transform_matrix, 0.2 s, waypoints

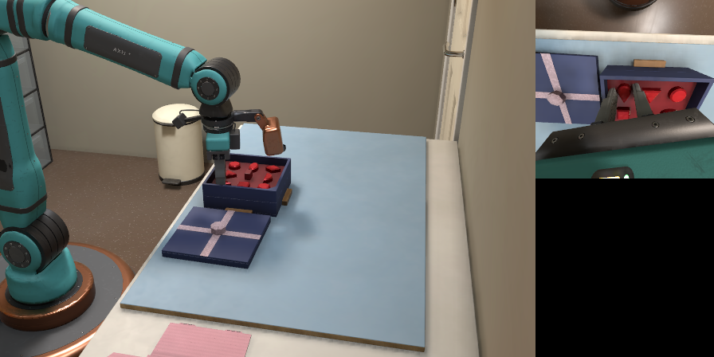R 597 38 72, 0 0 -100, -39 92 0, 28. Base. Camera 1129 -1039 695, -32 83 -46, 93 36 -1
matrix: -0.922 -0.387 -0.003 0.597 -0.387 0.922 -0.002 0.038 0.003 -0.001 -1.000 0.072; gripper: 0.028
base: 0.000 0.000 0.000

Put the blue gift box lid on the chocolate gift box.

matrix: -0.928 -0.373 -0.005 0.598 -0.373 0.928 0.000 0.037 0.004 0.002 -1.000 0.090
